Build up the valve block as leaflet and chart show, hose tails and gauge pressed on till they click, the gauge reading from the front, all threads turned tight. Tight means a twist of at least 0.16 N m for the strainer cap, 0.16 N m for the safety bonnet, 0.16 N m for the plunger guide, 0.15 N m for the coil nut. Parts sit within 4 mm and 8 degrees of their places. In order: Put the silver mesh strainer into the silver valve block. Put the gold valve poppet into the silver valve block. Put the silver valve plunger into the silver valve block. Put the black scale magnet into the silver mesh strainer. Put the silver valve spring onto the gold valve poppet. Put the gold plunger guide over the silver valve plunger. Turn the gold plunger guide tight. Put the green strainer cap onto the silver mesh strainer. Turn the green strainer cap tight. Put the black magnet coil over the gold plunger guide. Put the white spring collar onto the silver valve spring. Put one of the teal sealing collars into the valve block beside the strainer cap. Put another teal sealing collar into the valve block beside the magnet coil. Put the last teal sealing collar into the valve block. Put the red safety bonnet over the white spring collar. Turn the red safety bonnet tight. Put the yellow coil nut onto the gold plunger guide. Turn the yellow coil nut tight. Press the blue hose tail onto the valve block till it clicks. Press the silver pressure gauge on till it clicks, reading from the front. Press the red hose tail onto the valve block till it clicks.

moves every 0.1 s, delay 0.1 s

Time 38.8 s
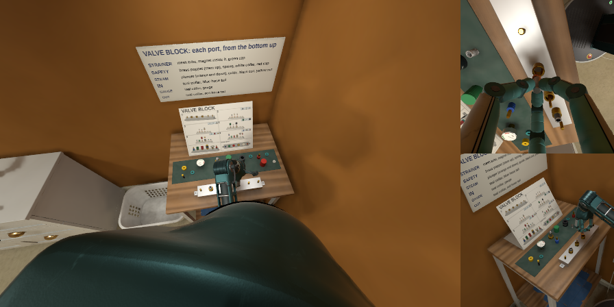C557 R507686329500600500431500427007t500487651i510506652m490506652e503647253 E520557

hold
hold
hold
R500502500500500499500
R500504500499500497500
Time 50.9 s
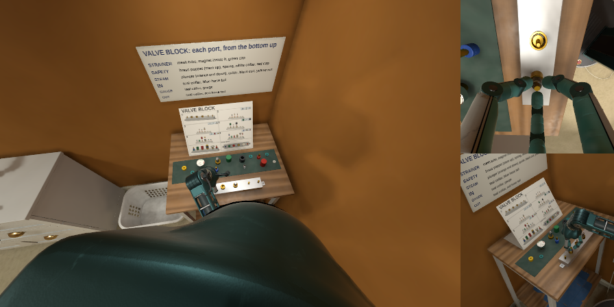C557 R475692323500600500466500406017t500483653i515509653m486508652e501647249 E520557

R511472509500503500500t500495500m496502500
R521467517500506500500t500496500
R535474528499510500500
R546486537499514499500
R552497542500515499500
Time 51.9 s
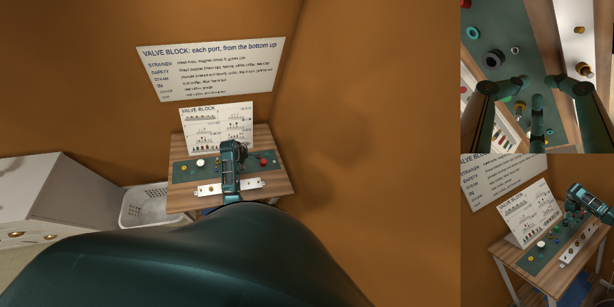C557 R514687353500600499433499426025t500479653i518510653m482511652e503642274 E520557

R524527519501507500500
R511515510
R503507503501501499500
hold
hold
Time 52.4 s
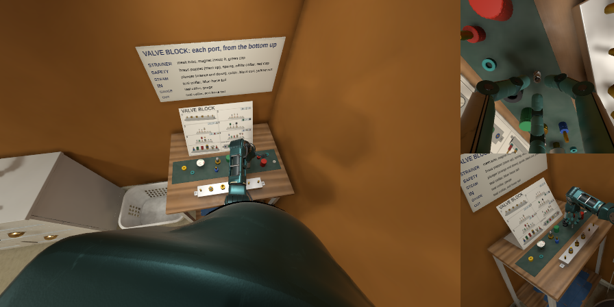C557 R523697360500600499427499432025t500479653i518510653m482511652e507638282 E520557

hold
hold
R500503501
R500506500
R500511500
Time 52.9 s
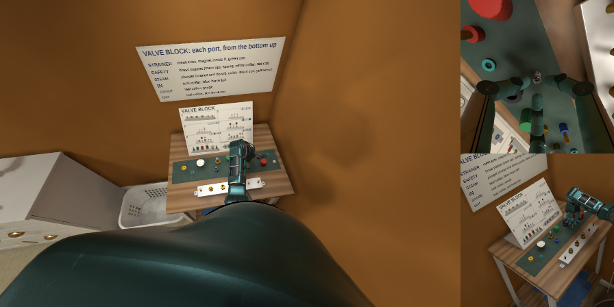C557 R523698360500600500427500432025t500479653i518510653m482511652e506638282 E520557

R501515500t500503500i496498499m502499500
R501513500t500505500i495497499m504497500
R500509500t500505500i495497500
R500504500t500505500i496498500m505497500
Rt500505500i496498500m505497500
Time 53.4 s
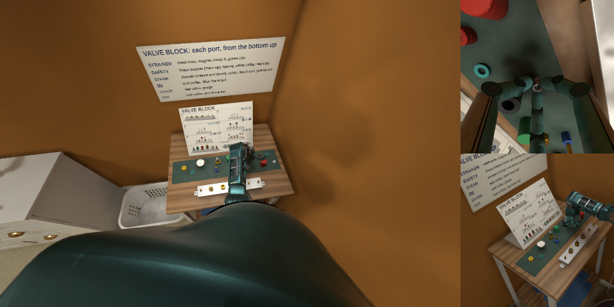C557 R523704360500600499427500432016t500484653i513508653m485509653e507638282 E520557

Rt500505500i495497500m505497500
Rt500501499i498499499m502499499
Rt500504497i494496496m506497496
R500501500t500506497i492495495m508496495
R500500499i493496496
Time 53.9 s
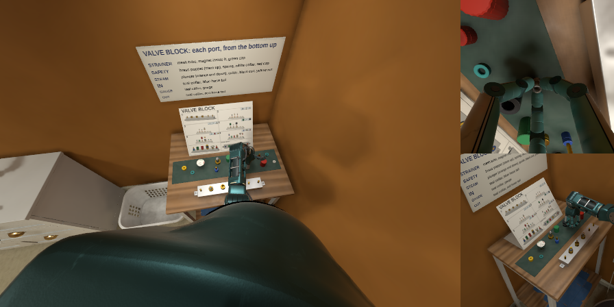C557 R523704360500600500427500432011t500486653i512507653m488507653e507638283 E520557

R497494497t500505498
R493485493
R484467483500499500500
R474452472500498500500
R466451462500497500500
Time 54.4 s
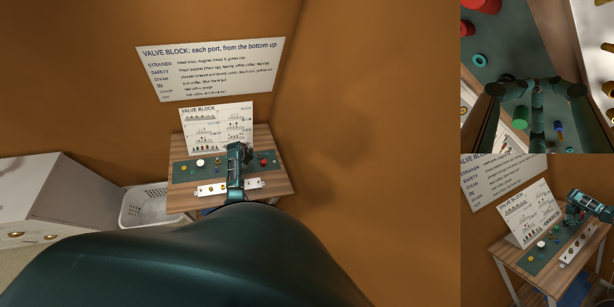C557 R519694355500600500427500431010t500486652i511506652m488507652e505640278 E520557

R461460457499497500500
R459477455499497500500
R460491456499497501500
R463500459
R469503465498498500500
